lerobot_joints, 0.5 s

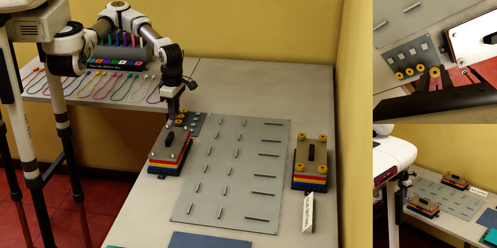R joints -82 95 94 136 89 83 -40, 563 77 72, 0 -1 -100, -26 -97 1, 24. Torso joints 631. Base. Camera 827 -1415 929, -13 85 -51, 99 12 -4
{"j1.pos": -81.6, "j2.pos": 95.3, "j3.pos": 94.3, "j4.pos": 136.5, "j5.pos": 89.3, "j6.pos": 82.9, "j7.pos": -39.6, "grip.pos": 22, "t1.pos": 630.8, "forward.pos": 0.0, "left.pos": 0.0, "turn_left.pos": 0.0}

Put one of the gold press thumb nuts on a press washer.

{"j1.pos": -76.3, "j2.pos": 99.1, "j3.pos": 90.6, "j4.pos": 139.2, "j5.pos": 84.2, "j6.pos": 82.7, "j7.pos": -108.4, "grip.pos": 0, "t1.pos": 631.0, "forward.pos": -0.1, "left.pos": 0.0, "turn_left.pos": 0.0}
